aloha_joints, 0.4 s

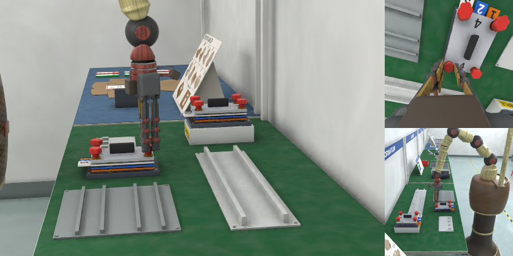R joints -1 44 14 108 1 12 163, 544 15 885, 1 0 -100, -30 96 0, 29. Torso joints 385. Base. Camera 469 -1563 1277, 12 97 -22, 99 -12 -2
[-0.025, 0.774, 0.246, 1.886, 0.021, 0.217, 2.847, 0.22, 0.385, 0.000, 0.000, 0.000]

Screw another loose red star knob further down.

[-0.026, 0.776, 0.245, 1.883, 0.015, 0.224, 2.859, 0.33, 0.385, 0.000, 0.000, 0.000]
